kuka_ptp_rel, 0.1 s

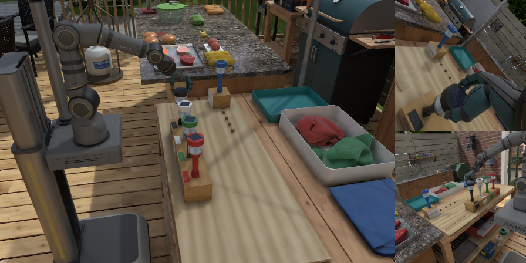R joints 9 -10 14 123 16 31 -21, 448 71 258, 1 0 -100, 97 26 1, 51, tips 13 8 105, 20 71 105, 5 71 105. Torso joints 532. Base. Camera 281 -1167 872, 16 82 -55, 98 -19 0

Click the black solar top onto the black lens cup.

PTP_REL {A1 0.00, A2 0.00, A3 0.02, A4 -0.06, A5 -0.05, A6 0.06, A7 0.07}
GRIP(35.7)
